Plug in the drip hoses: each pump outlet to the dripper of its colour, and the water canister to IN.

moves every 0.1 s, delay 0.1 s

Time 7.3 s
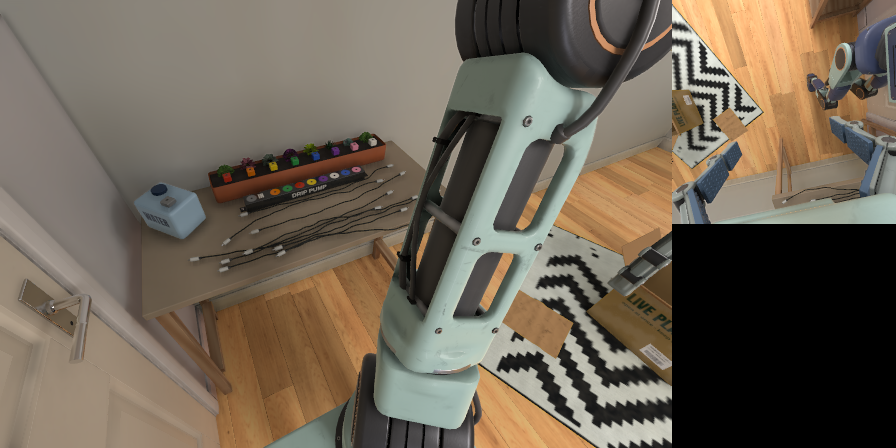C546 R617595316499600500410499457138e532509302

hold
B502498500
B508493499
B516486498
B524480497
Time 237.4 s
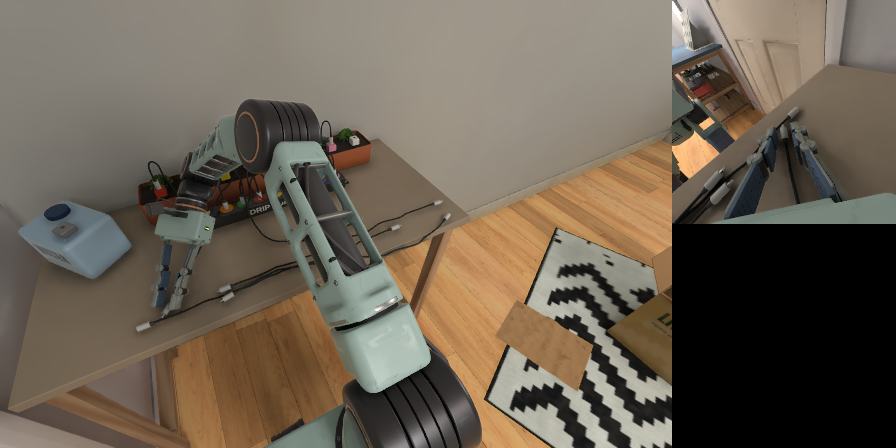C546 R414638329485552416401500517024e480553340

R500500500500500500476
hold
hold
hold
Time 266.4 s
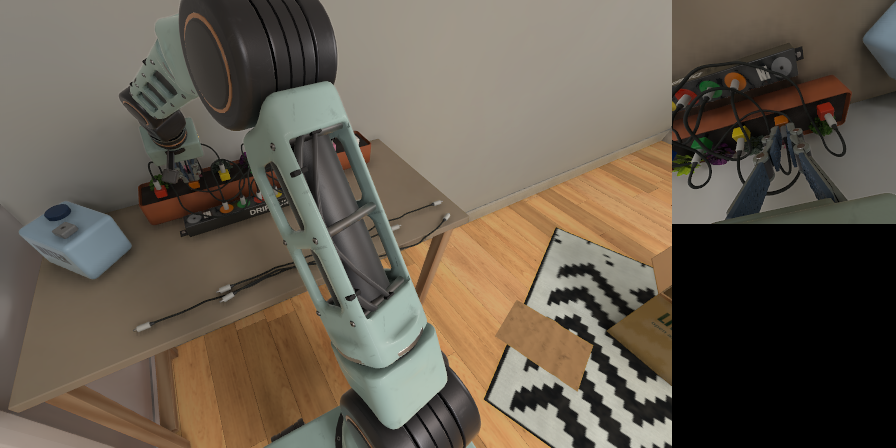C546 R410614401477586545410498457011e485520312

hold
hold
R500497500500500500513
hold
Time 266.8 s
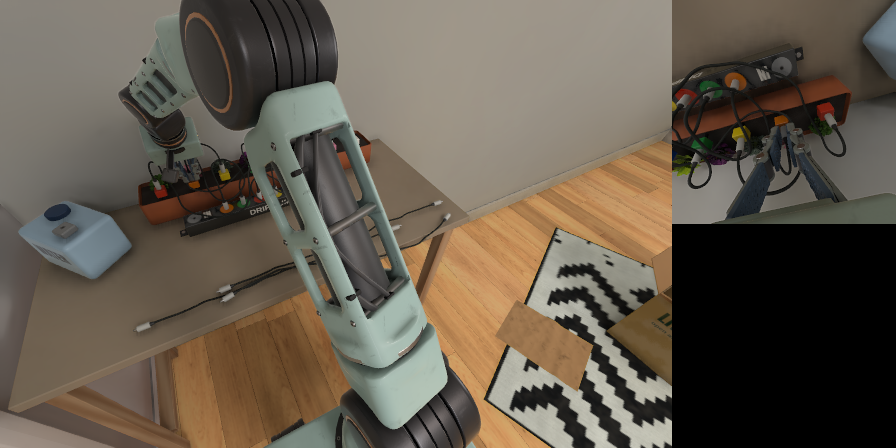C546 R410614401477586545410498457011e485520312

R500498500
hold
R502495496
R506483490
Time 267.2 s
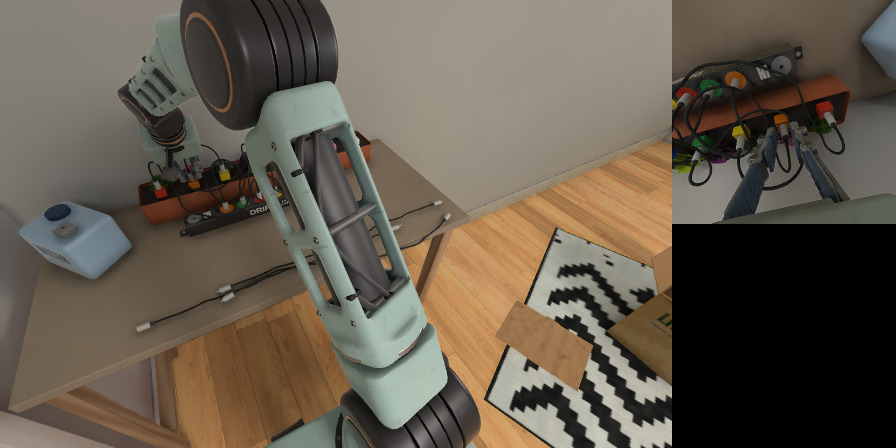C546 R410613401477586545410498457024e485520312

R514472486499497496500
R524467484496493490500
R534469486495490487500
R544476491494490486500
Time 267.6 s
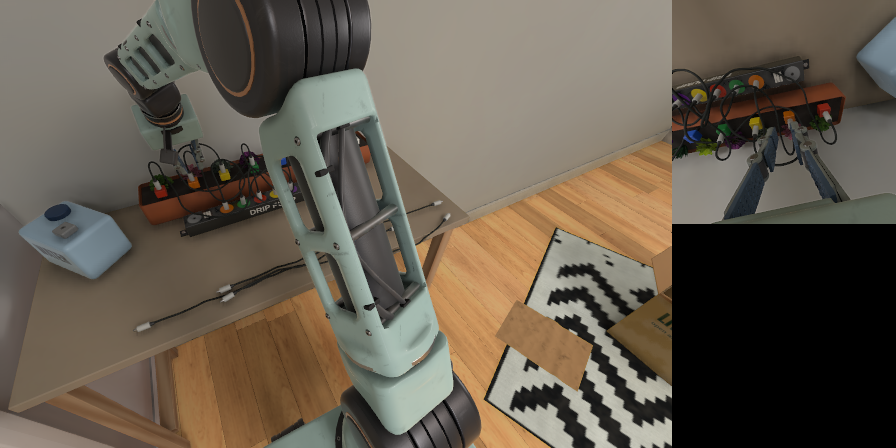C546 R418600395482589541413505450024e491515307

R551486496494490485500
R553493499494489484500
R554497501494489484500
R555500503494490485500e513499504
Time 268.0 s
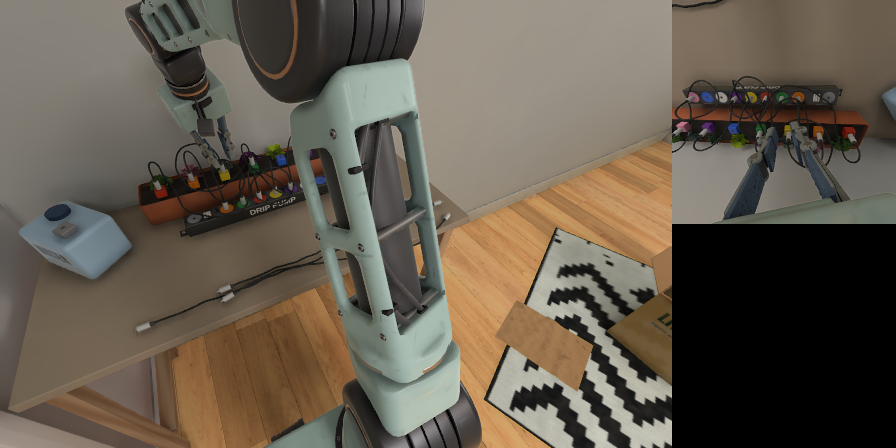C546 R439594393495595531425518436024e498512305

R554502504494490485500e512500505
R553504504495490485500e509501504
R552505504495490485500
R553506505494490484500
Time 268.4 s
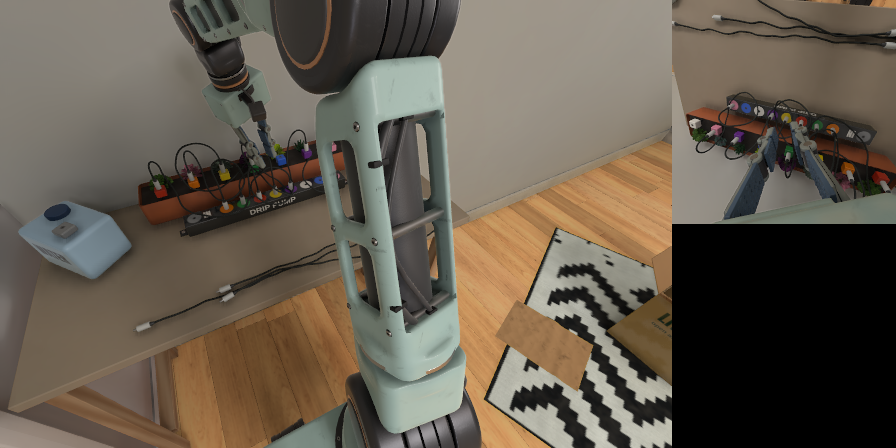C546 R463595394512596524442526423024e503511306

R552506506494490485500
R552508506495490485500
R552508505495490485500
R552509505495489485500
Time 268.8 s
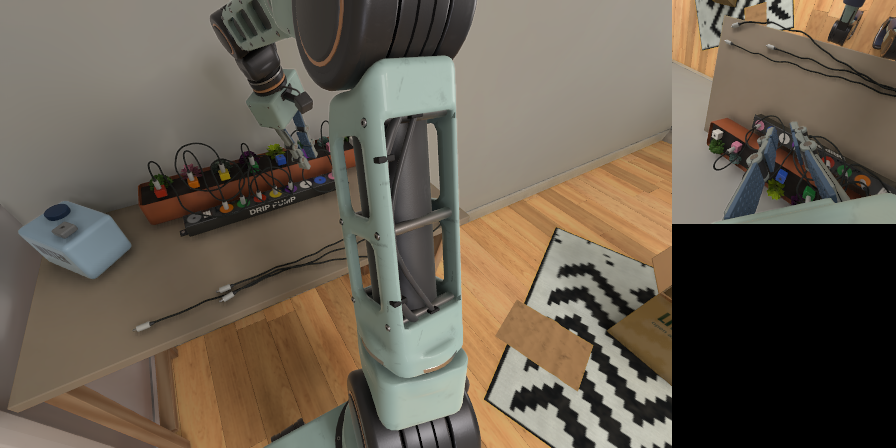C546 R489598397532593519464530412024e507512308

R551510506495489485500
R551510506495490485500
R551512506494490485500
R550513505494490486500
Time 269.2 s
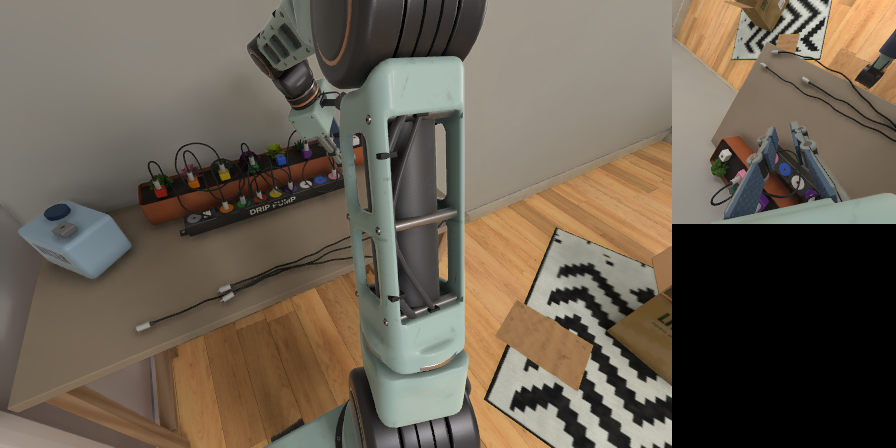C546 R509602399546587518483528406024e509512309

R551514505495490485500
R551514506495489485500
R550516506495489486500
R549518506495490486500
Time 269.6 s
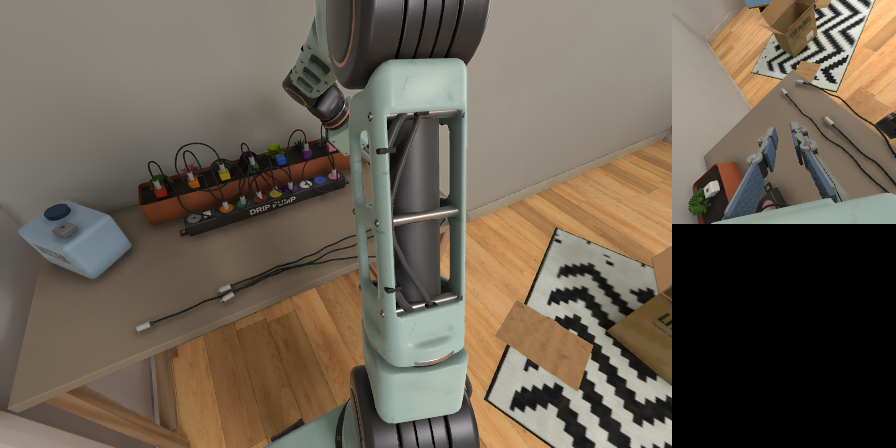C546 R531608401561577519504521402024e511513312

R548520506495490485500
R548522506496489485500
R545525506496489486508e506511518
R543529506495490487500
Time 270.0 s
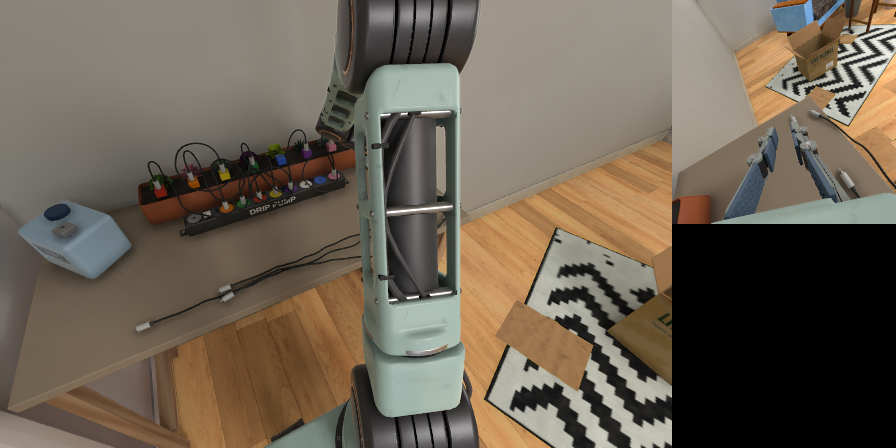C546 R556619404574562525526509404025e513518320

R535531506496491489500
R524529505498494492500
R512522503499497495500
R504510501
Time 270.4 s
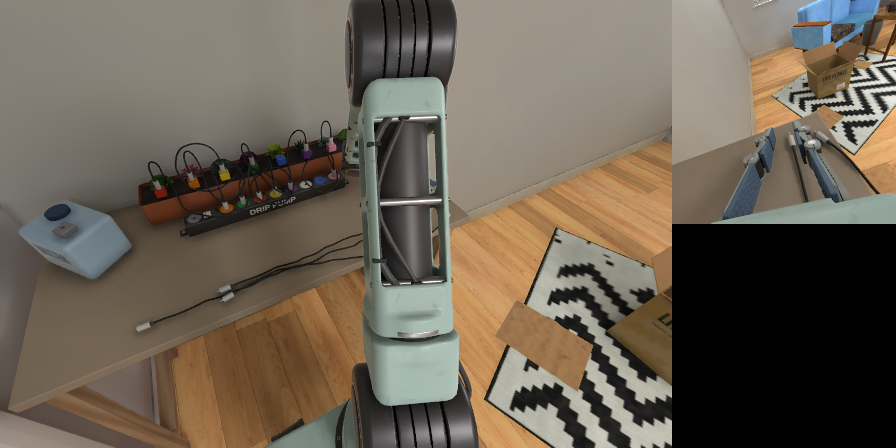C546 R567630405579554530535500406032e514524327

R501501500
hold
hold
R500506497500497501492
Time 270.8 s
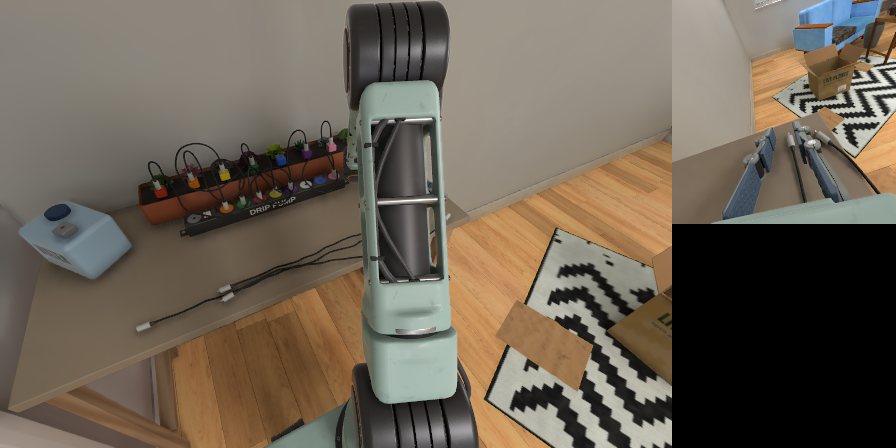C546 R567632406579553530535500407032e513526329

R500512494499496501500
R501514495499497501500
R500514499
R500510500
